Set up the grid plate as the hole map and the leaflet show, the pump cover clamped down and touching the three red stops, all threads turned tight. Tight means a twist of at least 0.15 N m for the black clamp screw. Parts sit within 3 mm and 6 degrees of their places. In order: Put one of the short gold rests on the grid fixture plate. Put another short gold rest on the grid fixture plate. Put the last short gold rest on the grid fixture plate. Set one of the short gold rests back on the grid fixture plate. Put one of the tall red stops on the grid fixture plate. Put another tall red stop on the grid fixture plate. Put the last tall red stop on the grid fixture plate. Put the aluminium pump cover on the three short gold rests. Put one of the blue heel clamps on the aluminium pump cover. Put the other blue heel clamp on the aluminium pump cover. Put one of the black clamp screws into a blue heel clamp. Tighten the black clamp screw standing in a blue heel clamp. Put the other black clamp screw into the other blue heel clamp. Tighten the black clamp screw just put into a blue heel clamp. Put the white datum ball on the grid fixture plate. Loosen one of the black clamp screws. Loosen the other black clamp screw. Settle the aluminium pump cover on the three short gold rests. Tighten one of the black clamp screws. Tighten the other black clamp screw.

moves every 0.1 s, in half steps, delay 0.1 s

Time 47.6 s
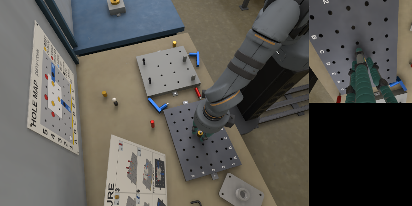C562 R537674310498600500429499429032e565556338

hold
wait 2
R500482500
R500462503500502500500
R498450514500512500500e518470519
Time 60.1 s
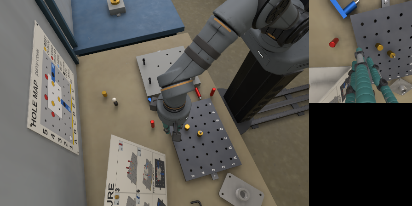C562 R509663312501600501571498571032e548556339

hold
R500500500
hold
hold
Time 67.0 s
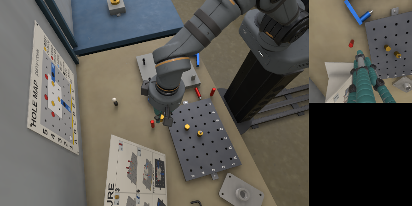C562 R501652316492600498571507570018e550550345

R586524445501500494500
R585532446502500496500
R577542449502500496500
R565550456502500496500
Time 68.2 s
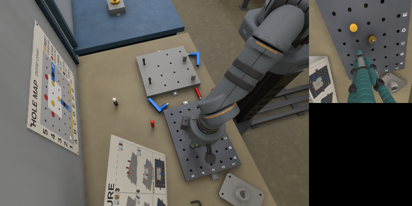C562 R530669298498600499571502570018e562555329

R502510499506500498500
R502510499505500496500
R499508498
R500508500
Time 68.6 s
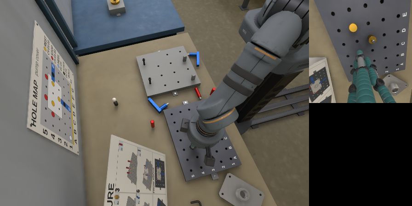C562 R530670297499600502571499570018e561557328

R500510500
R500512500
R500514500
R500514500
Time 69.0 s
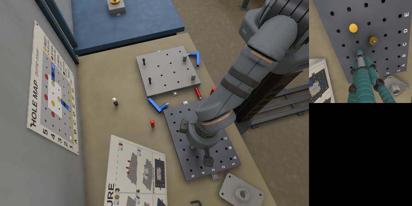C562 R530672297500600502571499571018e560559327

R502512499
hold
hold
R500500500
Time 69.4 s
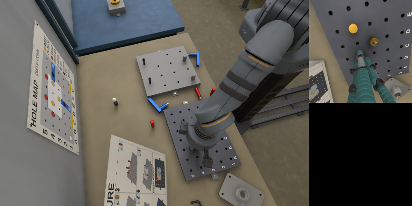C562 R530674297499600502571499571018e560560326

hold
R500500500500500500514
hold
hold
hold
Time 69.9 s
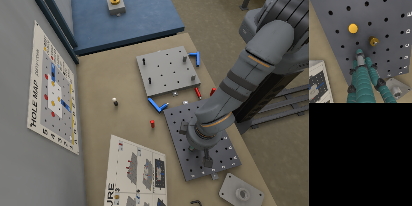C562 R530674297499600502571499571027e560560327

hold
hold
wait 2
R500482500500500500505
R501462502
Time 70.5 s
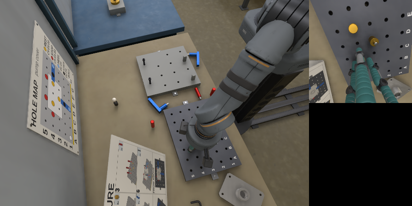C562 R530674297499600502571499571032e560560327

R508448507501500507500
R518446514504500515500
R541454529506500523500
R559466545508498529500
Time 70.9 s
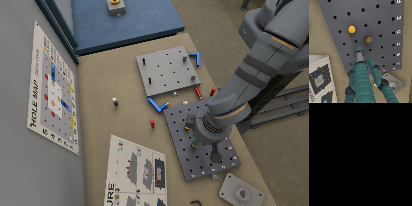C562 R532663300492600503571504571037e566552329

R556486545507500525500
R540502535505500516500
R518510519
hold
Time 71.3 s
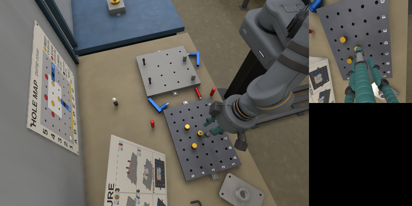C562 R543661308476597506569513571037e583544333

hold
hold
hold
hold
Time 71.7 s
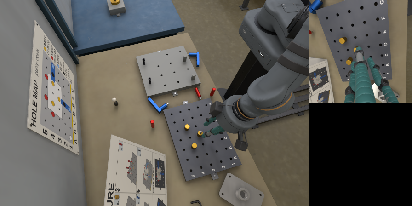C562 R543661308476597507569512571037e584545332

R496518501
R491538505
R488546504
R490544503
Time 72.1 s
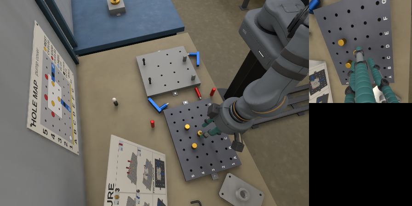C562 R541667309477597507569512571037e582547331

R492534503
R494524502
hold
hold
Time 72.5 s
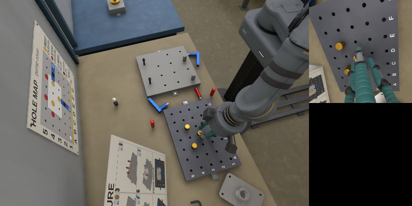C562 R540673309477597507569511571037e578552328

hold
R500500500
R500500500500500500463
hold
R500500500
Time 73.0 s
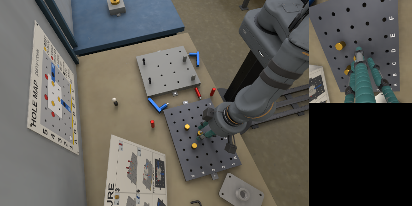C562 R540673309477597507569512571036e578552328

hold
hold
hold
hold
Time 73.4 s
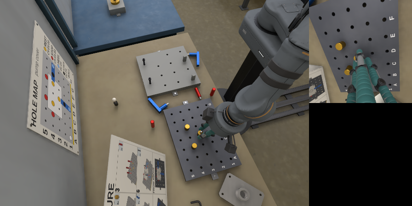C562 R540673309477597507569512571023e578552328

hold
hold
hold
R500486500503496500500
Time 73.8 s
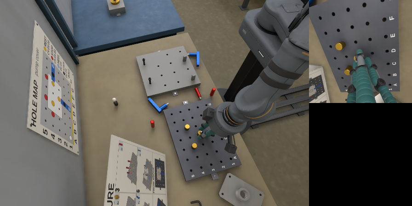C562 R540673309477597507569512571023e578552328

R501472502508486504500
R503472508520460510500
R506482513532438515500
R508490517542428515500
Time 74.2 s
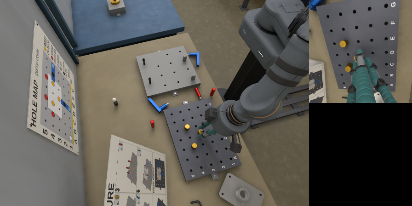C562 R540669310472596510558508581023e581550329

R508492517547428514500
R508494517550430512500
R508496517554432511500
R508498517557434508500
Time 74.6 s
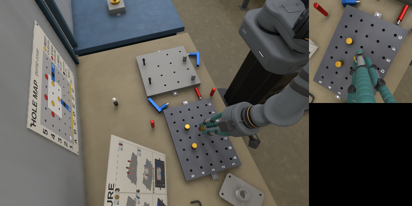C562 R541667314455587520509482598023e590552324

R508498517561436506500
R508498517564438503500
R508496517564442500500
R508498517567446498500
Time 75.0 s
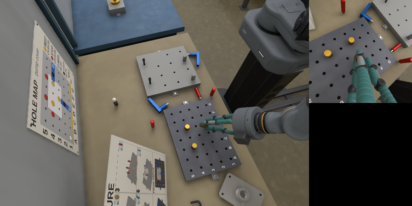C562 R543667317439573531467442574023e596558315

R508498517572450497500
R508498517573454496500
R508500517573458493500
R508500517575462492500
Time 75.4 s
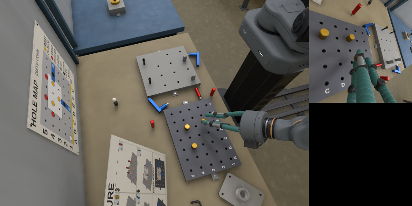C562 R544666321427556539446418519023e602567306

R508500517579464491500
R511502517580468488500
R511504517577474488500
R511510517562482492500
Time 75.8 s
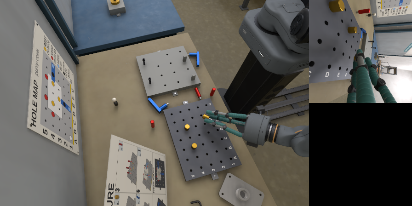C562 R546666324419537546444429457023e607581300

R508514514543488494500
R505510509522494495500
hold
hold
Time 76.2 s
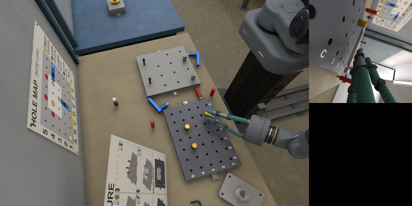C562 R548668327416524548446452431023e610592297

hold
R500516500
R500530500
R500530500
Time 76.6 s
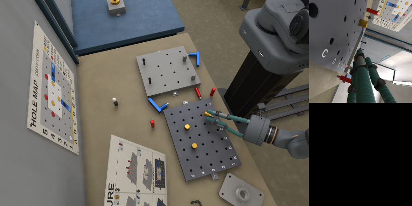C562 R548669327416525549446452431023e610592297

R500522500
R500510500
hold
hold
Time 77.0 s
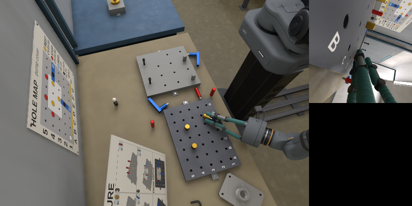C562 R548674327416524549446452431023e610597297

hold
R500500500500500500510
hold
hold
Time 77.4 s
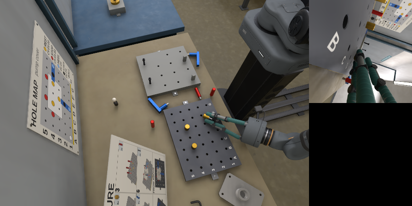C562 R548674327416525548446452431025e610597297

hold
hold
hold
R500484500
R500466500
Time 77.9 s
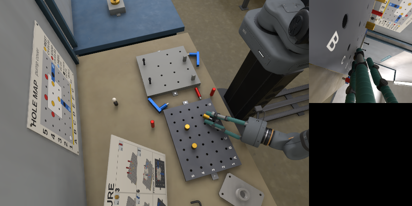C562 R548674327416525548446452431032e610597297

R500456500
R500454500
R500454500
R500458500
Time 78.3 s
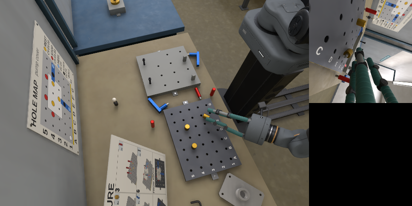C562 R548666327416525548446452431033e610588297

R500474500
hold
hold
hold
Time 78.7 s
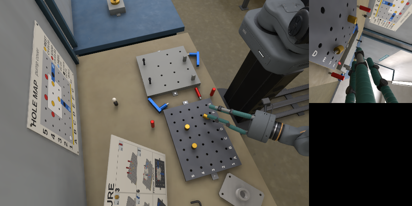C562 R548660327416525548446452431033e610583298

B495500500
B483500500
B468500500
B460500500
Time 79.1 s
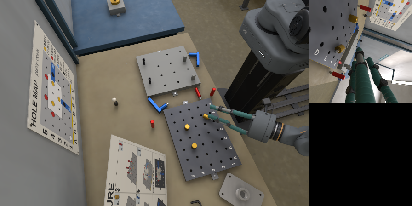C562 R550660328416525549446452431033e613583299

B464500501
B478500501
hold
hold
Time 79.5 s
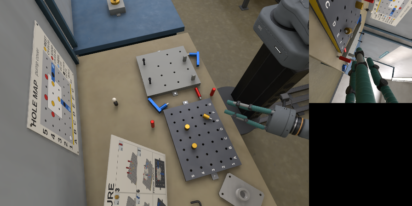C562 R566659332416524548447451431033e627583303

hold
hold
hold
hold
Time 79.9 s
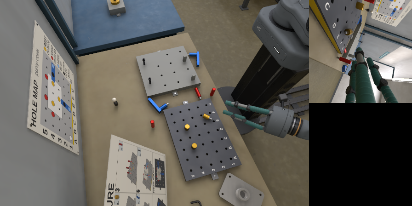C562 R564660331416525548446452431033e626583303

hold
R484502500490500485505
R474504500481500466500
R468504502476500460500
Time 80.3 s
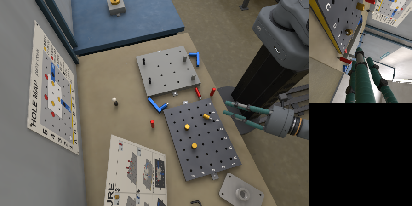C562 R563660331417529547444452432034e625580304

R471504502475500459500
R474502500475502459500
R475502497478502459500
R474502500478500459500
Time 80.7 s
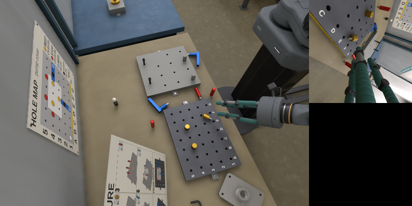C562 R557661331431561539431460440038e612559315

R474502500475500459500
R476502499475502459500
R476502499477502457500
R475502497477500457500
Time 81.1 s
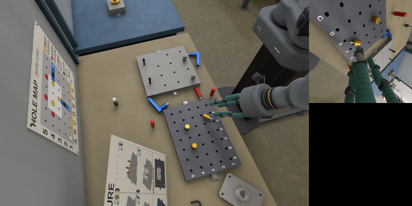C562 R552661331453584527420473446038e598545332

R473504498475500459500
R472504497475500459500
R472506497476500460500
R473516495478500466500
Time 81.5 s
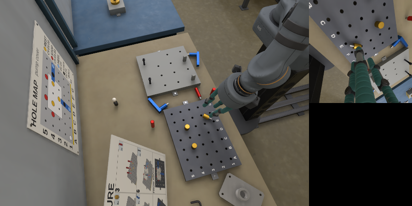C562 R547662331481598511414489450038e583540346

R479522496485500474500
R490516497490498485500
hold
hold
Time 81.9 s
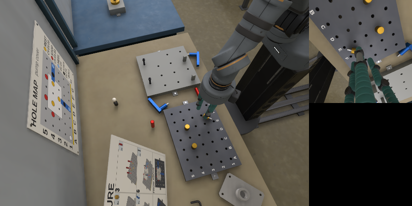C562 R542665330499600500413500450038e569543353

hold
R504518499
R507536499502500499500
R507544499
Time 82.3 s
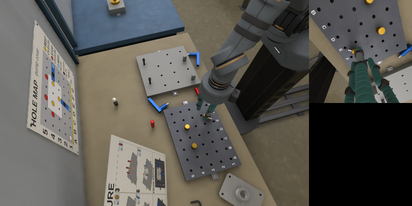C562 R543666330500600500413500450038e568544352

R502540499
R500532500
R500520500
R501510502
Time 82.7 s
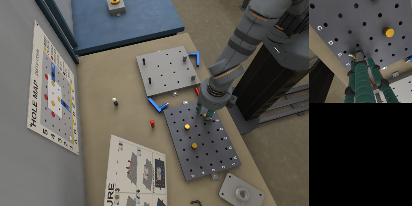C562 R544675330501600501413501450038e564549348

hold
R500500500
hold
hold
hold
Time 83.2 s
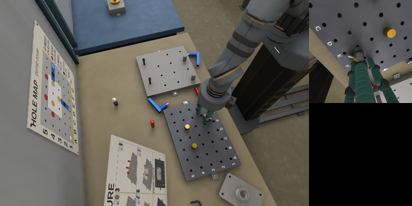C562 R544676330500600500413500450038e563550348

R500500500500500500462
hold
hold
hold
hold
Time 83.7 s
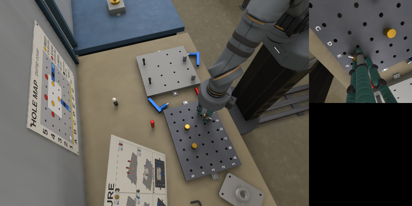C562 R544676330500600500413500450025e563550348

hold
hold
hold
hold
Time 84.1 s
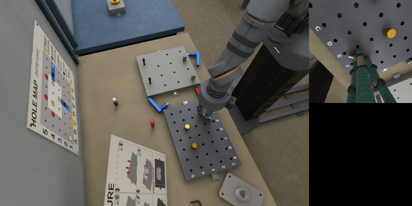C562 R544676330500600500413500450023e563550348

hold
R502480499501498504500
R502460496504498512500
R509456483509496524500
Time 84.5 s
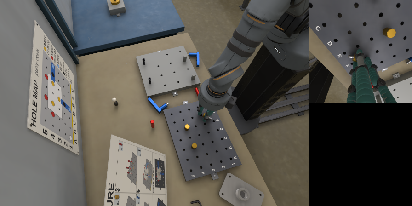C562 R544675330499600500414500450023e565548348

R517464466513494536500
R521474455515494542500e615496440
R521480453515494542500
R521484455516494543500
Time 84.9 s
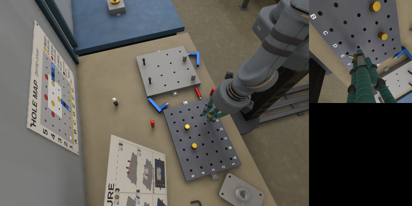C562 R546667325478597507417485446023e583544341

R520486454517492548500
R520488451517492550500
R520490448517492550500
R522492450517494548500
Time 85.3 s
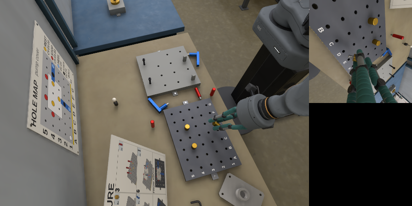C562 R551664315448584515428466439023e603550327

R522494450517494548500
R523494451518494549500
R524496450520494548500
R526500449520494548500
